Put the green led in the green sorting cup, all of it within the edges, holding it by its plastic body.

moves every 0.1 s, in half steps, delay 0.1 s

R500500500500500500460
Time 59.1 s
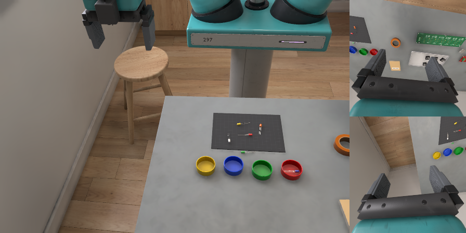C545 R469579380500600499598500482094 L601594374500600499598500481094

R506506498500504500460
R517514493500512500460
R531526486498524501460
R550540478498536501460
R564552472498542501460
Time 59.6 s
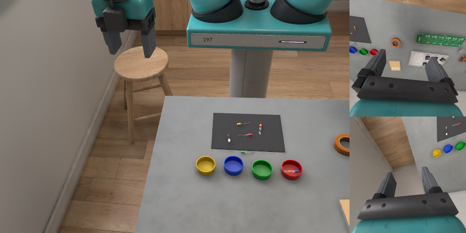C545 R476585377499600498594500465053 L601594374500600499598500481094

R573560467499546503460
R574564469499546503468
R574566469496546501500
R575566471496546501500
R575566471499546503500
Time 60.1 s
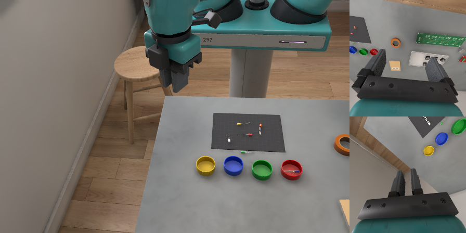C545 R496602368497600497570500428012 L601594374500600499598500481094

R573568473499546503500
R573572473498546501500
R570574474498546501500
R566578475499546503500
R557576482499546503500
